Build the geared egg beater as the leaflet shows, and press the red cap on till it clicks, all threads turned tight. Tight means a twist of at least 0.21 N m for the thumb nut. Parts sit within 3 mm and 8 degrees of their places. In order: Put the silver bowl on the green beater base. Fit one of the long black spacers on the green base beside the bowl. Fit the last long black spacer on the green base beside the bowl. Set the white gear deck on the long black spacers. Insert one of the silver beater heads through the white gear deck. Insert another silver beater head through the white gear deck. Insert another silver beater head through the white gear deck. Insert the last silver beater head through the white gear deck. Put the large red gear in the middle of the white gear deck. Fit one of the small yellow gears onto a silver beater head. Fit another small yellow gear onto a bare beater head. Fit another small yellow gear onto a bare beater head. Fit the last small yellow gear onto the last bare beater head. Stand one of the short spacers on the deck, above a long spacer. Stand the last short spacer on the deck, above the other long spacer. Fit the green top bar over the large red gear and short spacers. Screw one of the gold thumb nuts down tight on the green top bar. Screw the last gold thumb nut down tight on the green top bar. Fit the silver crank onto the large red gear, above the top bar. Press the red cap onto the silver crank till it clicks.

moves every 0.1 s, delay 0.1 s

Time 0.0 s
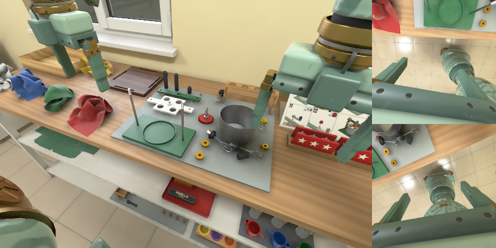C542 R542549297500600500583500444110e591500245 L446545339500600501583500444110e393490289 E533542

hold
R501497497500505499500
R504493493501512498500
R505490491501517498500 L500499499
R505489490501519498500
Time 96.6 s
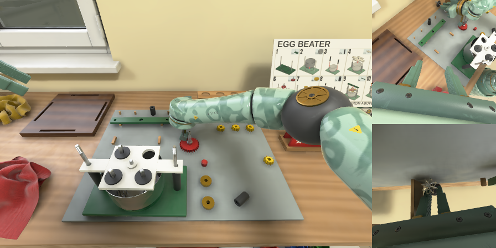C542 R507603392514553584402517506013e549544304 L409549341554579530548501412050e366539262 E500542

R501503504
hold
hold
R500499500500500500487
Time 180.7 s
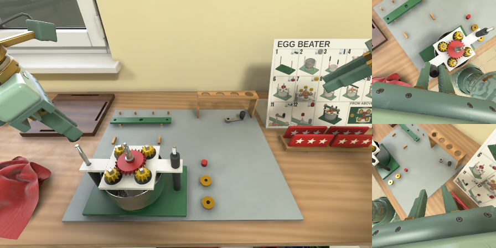C542 R578549338447579532551500586032e629524254 L448556310525594523568500427018e372529270 E500542

L497511497500500498500
L498511498
L499509499
L500512500
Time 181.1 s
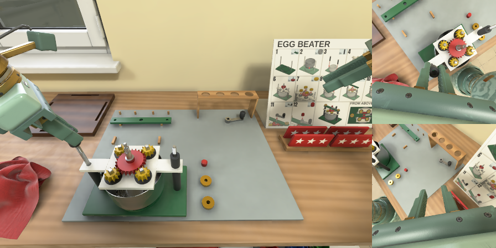C542 R578549338447579532551500586032e629524254 L447560309527593523568498427018e370532268 E500542

L501516500
L500520499
L500522499
L500522499
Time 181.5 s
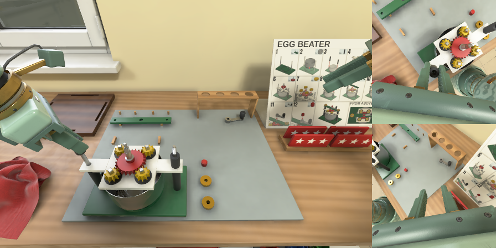C542 R578549338447579532551500586032e629524254 L447568309527594523568498427018e369536267 E500542

L500520499
L500515499
L500509499
hold
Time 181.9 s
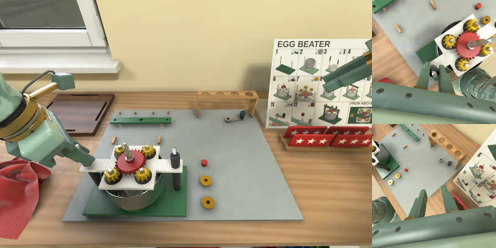C542 R578549338447579532551500586032e629524254 L447576309527594523568499427018e369539266 E500542

L500501500
hold
hold
L500501500499500500514
hold
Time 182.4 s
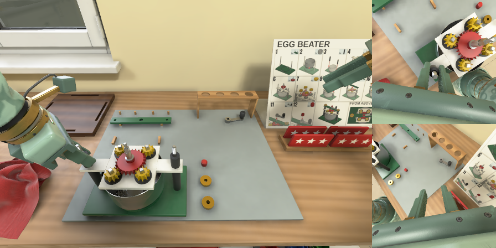C542 R578549338447579532551500586032e629524254 L447576309527594523568499427020e369539266 E500542

hold
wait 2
L500499499
hold
hold
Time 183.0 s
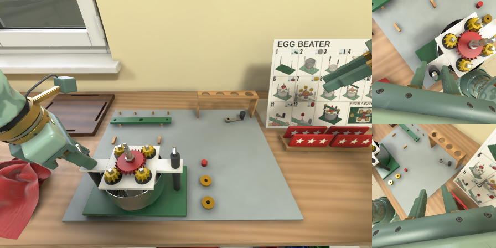C542 R578549338447579532551500586032e629524254 L447576309527594522568498427032e369539266 E500542

L500485500
L500471500501500500518
L501466502500501501500
L501468508499502501500
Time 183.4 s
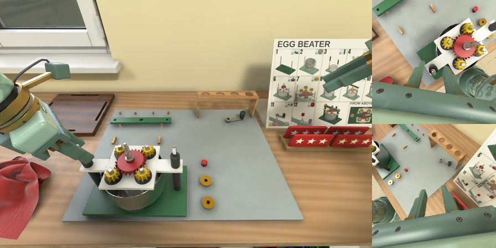C542 R578549338447579532551500586032e629524254 L447566310526594523568499427050e370535268 E500542

L502476524499506503500
L504483538498510504500
L505487545497512505500
L505489548498512506500
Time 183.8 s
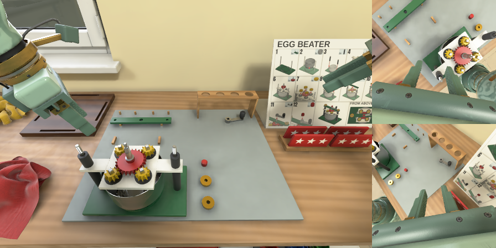C542 R578549338447579532552500586032e629524254 L448558324524596516558499418050e379530279 E500542

L504492548498512506500
L504497547498512505500
L504507546498513506500
L504518544499513506500
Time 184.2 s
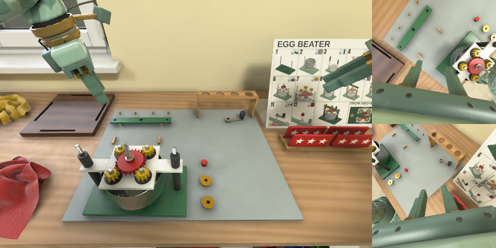C542 R578549338447579532552500586032e629524254 L451557344518598508541499409050e394529292 E500542

L503528538499513506500
L501536532499513506500
L501541528500513506500
L501543525500512506500
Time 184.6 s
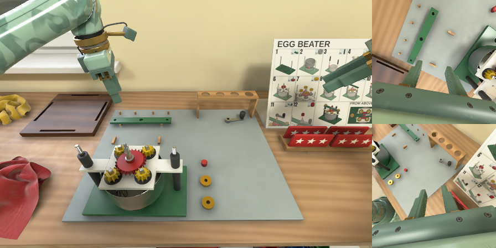C542 R578549338447579532552500586032e629524254 L452571359511599503523500403050e407536300 E500542

L501545524500512506500
L501545524500512506500
L501544524499512506500
L501541522499511506500
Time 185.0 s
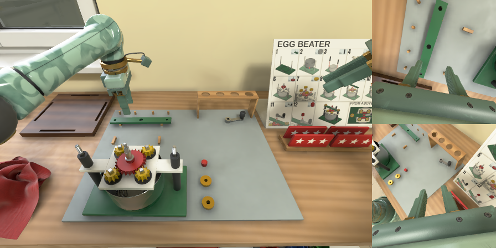C542 R578549338447579532552500586032e629524254 L452591370503600499505499400050e422545305 E500542

L501526513500507504500
L500509505
L498501501
hold
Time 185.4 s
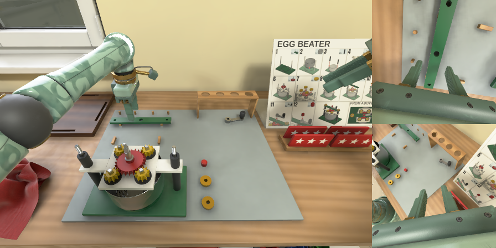C542 R578549338447579532551500586032e629524254 L453597373500600499498499400050e430547306 E500542

hold
hold
L497509499501499500500
L495518498
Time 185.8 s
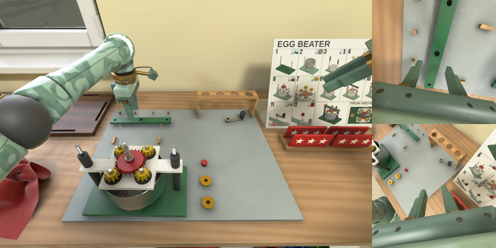C542 R578549338447579532551500586032e629524254 L452599373499600500499500400050e428548306 E500542

L496519499501499500500
L499515499
L500510499
L500506499
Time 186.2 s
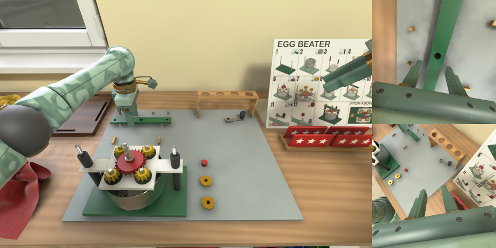C542 R578549338447579532551500586032e629524254 L451606373499600501500501400050e427552305 E500542

L500503500
hold
hold
hold
L500499499500500499460
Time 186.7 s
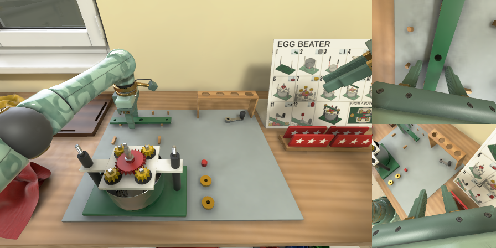C542 R578549338447579532551500586032e629524254 L451607373499600501500501400050e427552305 E500542

L500499499500500500460
L499499499500500500467
hold
hold
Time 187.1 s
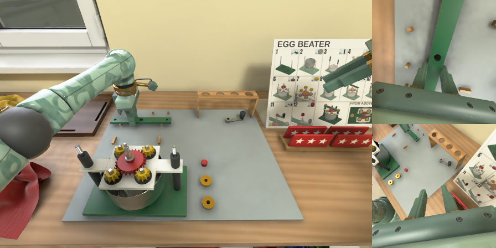C542 R578549338447579532551500586032e629524254 L451607373500600501500501400027e427552305 E500542

L500499500
hold
hold
hold
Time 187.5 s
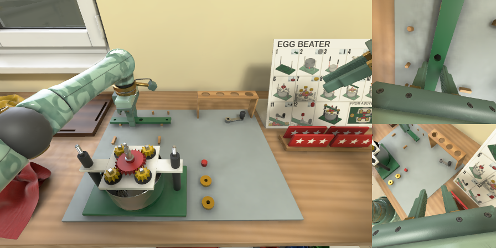C542 R578549338447579532551500586032e629524254 L451607373500600501500501400027e427552305 E500542

L500490499
L501480497
L503473486
L505470473
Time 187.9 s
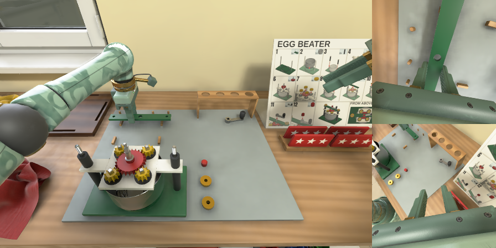C542 R578549338447579532551500586032e629524254 L452600371500600501500501400027e423550304 E500542

L506468464
L507468459499501500500
L508469456
L508469455499501500500
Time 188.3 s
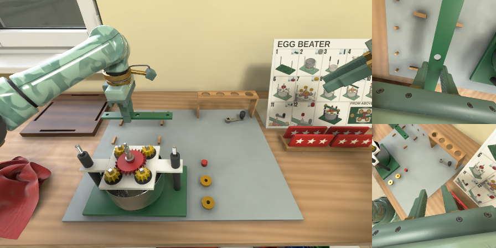C542 R578549338447579532551500586032e629524254 L455586354500600502499502400027e408545301 E500542

L508468455
L509468455
L509468455499501500500
L509468455
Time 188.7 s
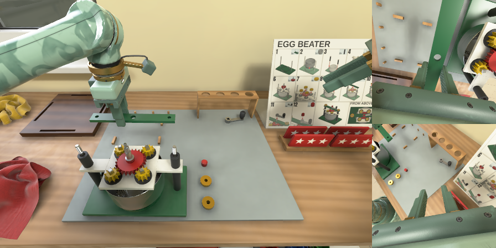C542 R578549338447579532551500586032e629524254 L458572335500600502498502400027e400534297 E500542

L508468456
L508470457
L508479462499501500500
L506489469
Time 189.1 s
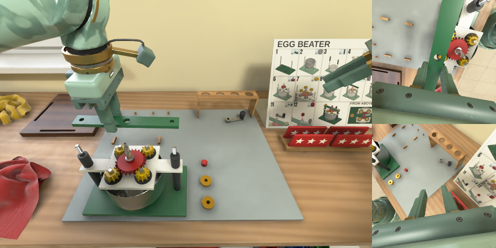C542 R578549338447579532551500586032e629524254 L462561317499600502497502400027e396522293 E500542

L504495481
hold
hold
L500500500
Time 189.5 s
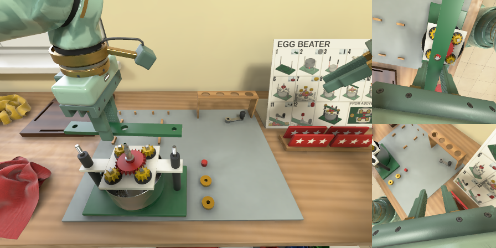C542 R578549338447579532551500586032e629524254 L463559312500600501496501400027e396520292 E500542

L500500499
L500502493
L500504488499500501500
L500505488
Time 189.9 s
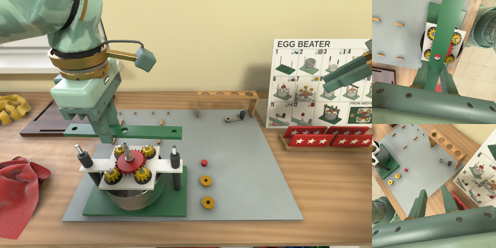C542 R578549338447579532551500586032e629524254 L463561310499600500496500400027e396520291 E500542

L500506490499499501500
L500506494e500507502
L500506498e499508502
L500510500
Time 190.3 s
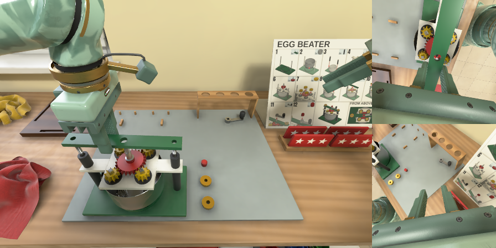C542 R578549338447579532551500586032e629524254 L463564308498600499497499400027e395522292 E500542

L500512500
L500510499
L500507499500501500500
hold
